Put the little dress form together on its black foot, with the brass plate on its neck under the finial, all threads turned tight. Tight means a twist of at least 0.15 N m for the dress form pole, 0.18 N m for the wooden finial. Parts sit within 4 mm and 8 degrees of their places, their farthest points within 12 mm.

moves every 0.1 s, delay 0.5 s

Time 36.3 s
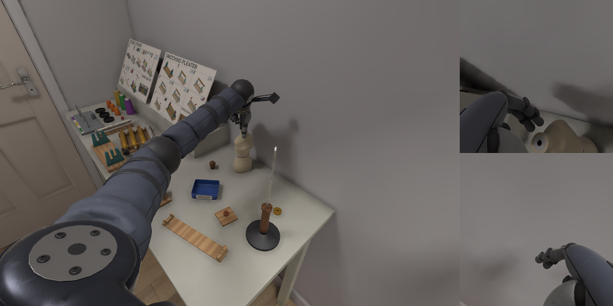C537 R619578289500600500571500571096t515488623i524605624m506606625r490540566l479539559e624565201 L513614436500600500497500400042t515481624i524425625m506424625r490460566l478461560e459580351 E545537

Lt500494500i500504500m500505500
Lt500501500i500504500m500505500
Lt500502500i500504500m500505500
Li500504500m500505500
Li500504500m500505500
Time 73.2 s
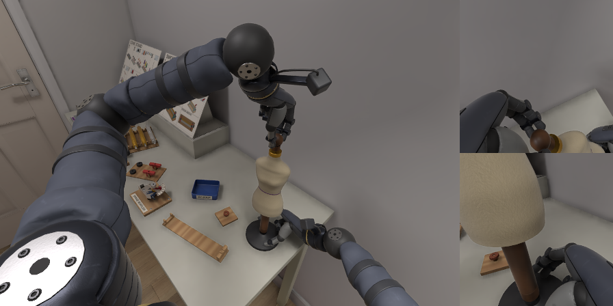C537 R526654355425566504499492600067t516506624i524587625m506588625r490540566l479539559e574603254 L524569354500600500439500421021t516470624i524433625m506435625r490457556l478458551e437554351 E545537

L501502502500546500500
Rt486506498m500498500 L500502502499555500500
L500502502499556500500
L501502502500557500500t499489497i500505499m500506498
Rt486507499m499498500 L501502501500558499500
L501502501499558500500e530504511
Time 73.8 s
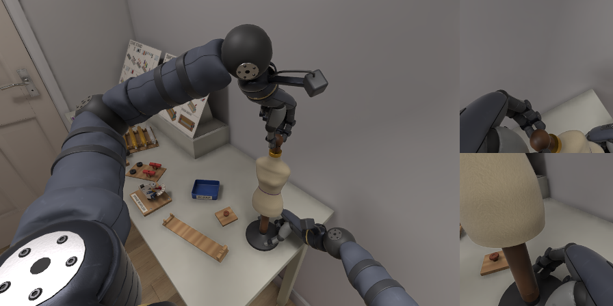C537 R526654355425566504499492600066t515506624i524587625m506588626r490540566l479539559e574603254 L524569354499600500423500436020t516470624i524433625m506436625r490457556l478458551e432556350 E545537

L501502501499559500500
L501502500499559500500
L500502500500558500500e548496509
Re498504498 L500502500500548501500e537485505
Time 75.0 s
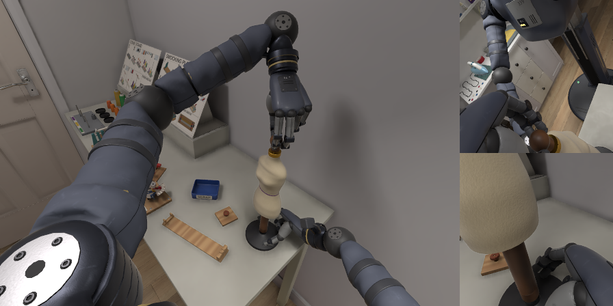C537 R526653355425566504498492600067t515506624i524587625m507588625r490540566l479539559e574603254 L525569354501600500494500600020t514470624i524434625m505436625r490457556l478458551e459549355 E545537

Rm499496500 L499502502501542501500t500499500i500501500m500501500e528456473
L498502502501543501500t500501500i500498500m500498500e523466476
Rt488507499 L498501502500527501500t500502500i500496500m500497500
L498501502t500502500i500495500m500495500
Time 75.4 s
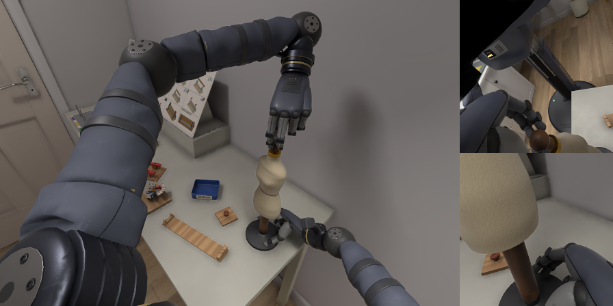C537 R526654355425566503498492600066t515506624i524587625m507588625r490540566l479539559e574603254 L525569354501600499540500592020t515470624i524434625m505436625r490457556l478458551e467524348 E545537

Rm499495500 Li500499500m500497500
hold
Rt489507499 L501501501502493499500t500499499
L500501501505474496500e480512511
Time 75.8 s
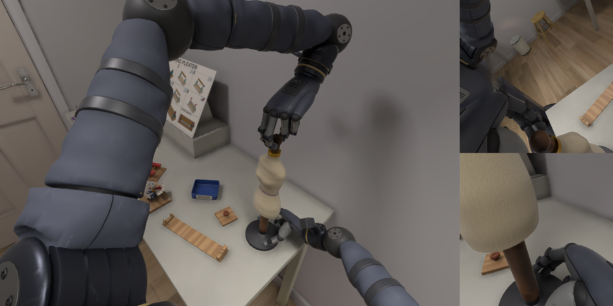C537 R525654355425566503498492600066t515507624i524587625m506588625r490540566l479539559e573603254 L524569354500600500582500557024t515473625i524434625m505435625r490457556l478458551e475511340 E545537

L499501501507457493500t499499499e463524519
Rm499495500 L498502501509449493500e457525517
L499501500510447495500e459518510
L502500498511447497500e463513505
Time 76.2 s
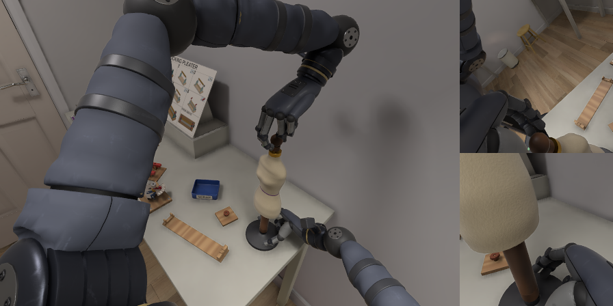C537 R526654355425566504498492600066t515506624i524587625m506587625r490540566l479539559e574603254 L524569354500600500584500555029t515476625i524432625m505432625r490457556l478458551e475511340 E545537

R501509499 L504500498511448499500t501500500e469511502
Rt490507499 L504501500511448501500e476504499
L504501502509448503500e482502498
L503501503505448502500e485502498
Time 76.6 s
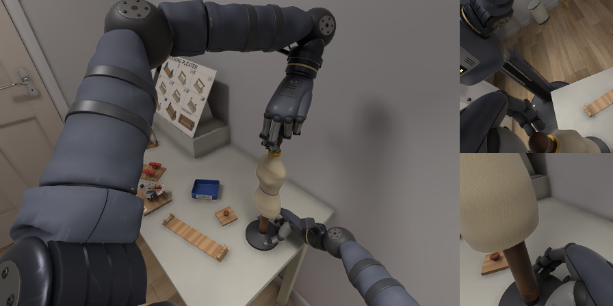C537 R526653355425566504498492600066t515506624i524587625m506587625r490540566l479539559e574603254 L524570354504599514535485593028t514475624i524432625m505432625r490457556l478458551e459519346 E545537

L503501504501447501500t500501500r500501502l500501501
Rt490507500m498496500 L502501504499447500500i500499500m500499500
L501500505500448500500r500502506l501502505
L501500505500448500500r500501504l501501504e489502498
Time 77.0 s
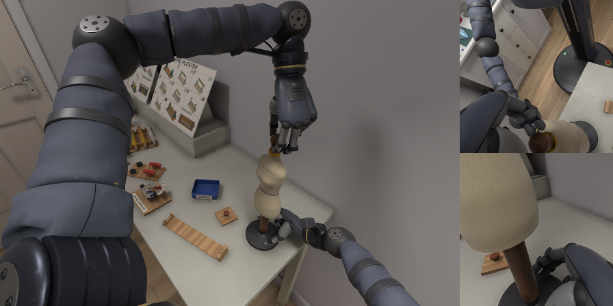C537 R526654355425566504498492600066t515506624i524587625m506587625r490540566l479539559e574603254 L525570354487595529461468586029t514475624i524432625m505432625r490457556l478458551e449522346 E545537

Rm499497500 L501501505500448500500m501499501l501502504e491504499
Rt491505499 L500502505500448500500r500502504l501501503e493502499
Rt497504500i500498500m500497500 L499501505500448500500e496499498
Rt499508500i500496500m500496499r500500497l500501498 L499500505500448499500i499499501
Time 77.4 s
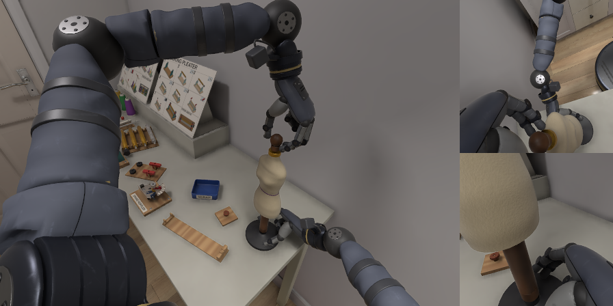C537 R526654355425566504498492600066t515506625i524587625m506587625r490540566l479539559e574603254 L525570354468594512412466533030t515476624i524431625m505431625r490458557l478459552e443522344 E545537

Rt499510500i500495500m500495499l501500497 L498500504499447500500r500500502l500500502e502497499
Rt498509499i500497500r500500497l501500497 L498500503499447500500
Rt497506500i500501500m498496500r500500497l501500498 L498501503500448500500r500499501
Rt497505500m498497500r500500497l500500498 L497501502500448500500l500499501
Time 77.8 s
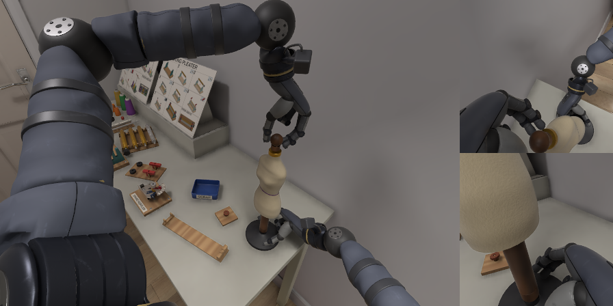C537 R526654355425566504498492600066t516506625i524587625m506587626r490540566l479539559e574603254 L525569355469594486414466461031t515476624i524431625m506430626r490460563l479462557e440522344 E545537

Rt497504500i500503500m498498500r500500497l500501498 L497500501500448500500e513484495
Rt497503500r500501498 L497501501500448501500
Rm498499500r500501500l500501500 L497500500499448501500e516484494
Rt497502500i500501500r500501501l500500502 L497500500499448500500
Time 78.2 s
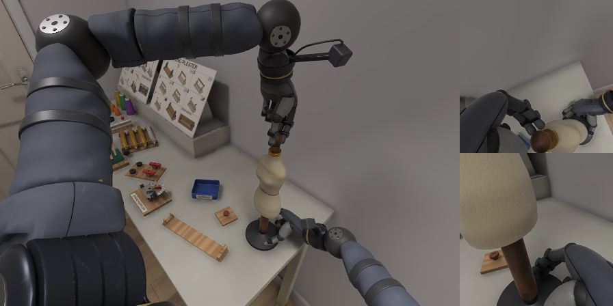C537 R526654355425566504497492600063t518507625i524582625m508587625r490540563l479539556e574603254 L525569355488594468467466412031t515476624i523430626m506430626r490460566l478462559e441520343 E545537

Rr500500502 L498500499500448500500
Rr500500502l500499502 L498501499500447500500e516488495
Rt497501500 L498501499500454500500t500496501i500506500m500506500
Ri500501500r500500502l500500501 L500501500500474500500
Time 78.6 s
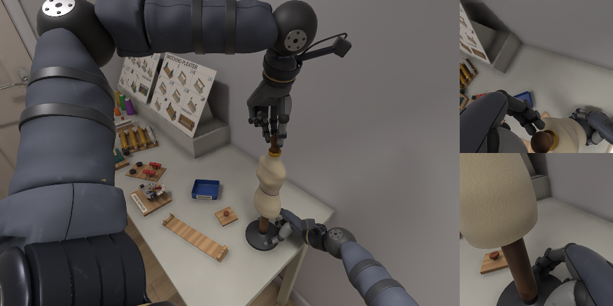C537 R526654355425566504497491600065t518507625i524585625m508587625r490541560l479540554e574603254 L524569355514594469538466414031t515476624i523430626m506430626r490460566l478461560e447514341 E545537

Rl501500501 L500501501t501495500i500507499m500506499
Lt501501500i500507500m500506500
Li500502500m500506500
Rl500500501 Lt501494498i500502499m500501499
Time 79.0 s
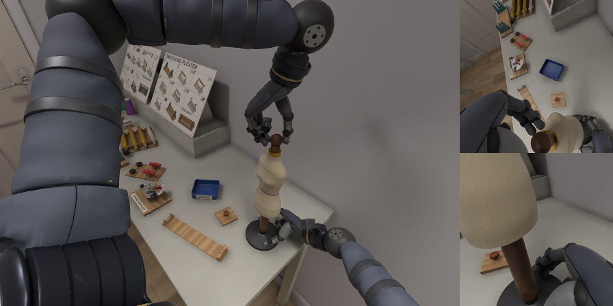C537 R526654355425566504497491600065t518506624i524586625m508587625r490541562l478539556e573603254 L524569355532594488587466465031t514476624i523430626m506430626r490460566l478461560e453509339 E545537

Lt501486497i500502498m500501498r500500498l501500498
Lt501484497i499504499m500502498r500500497
L500500502500507500500t501488498i499504499l501500497
L500501504500529500500t501490498i499505499r500500497
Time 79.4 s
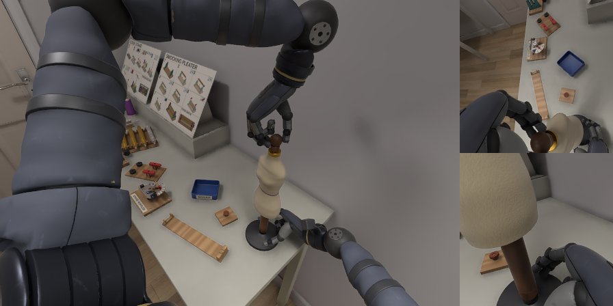C537 R526654355425566504497491600066t518506624i524587625m508587625r490541564l479539558e573603254 L524569354533594492591466478024t514476625i524437626m507437626r490460566l478461560e454509339 E545537

L501501505500550500500i499506498r500500497l501500497e487509504
L502501505500558500500m499505498e484511504
L503501504500560500500t501488497i499506498r500500497l500500498e483513505
L504501503500560500500t501487497i499507498m500506498l500500498e483515506
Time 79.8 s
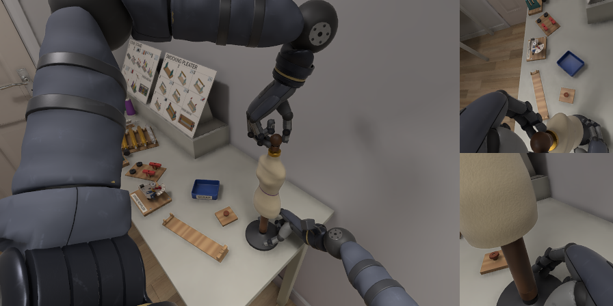C537 R526654355425566504498491600066t519506624i524587625m508587625r490541564l479539558e573603254 L524569354533594492591466477022t514472624i524436626m507436625r490460564l479461558e453509339 E545537

L504501503500560500500t501486496r500499497l500500498e484517506
L504501501500560500500l500499498e485517505
L504501500500560500500r500499498l500499498e488517505
L504501500500560500500r500499498e491516506
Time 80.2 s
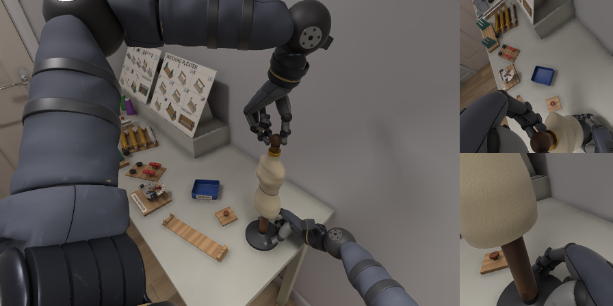C537 R526654355425566504498491600066t519506624i524587625m508587625r490541564l479539558e574603254 L524569355519594472553466422022t515473625i523436625m506436625r490460561l479461555e447514341 E545537

L503501499500560500500e494515506
L502501498500560500500r500499499l500499499
L502501497500560500500
L501501497499560500500e506509505
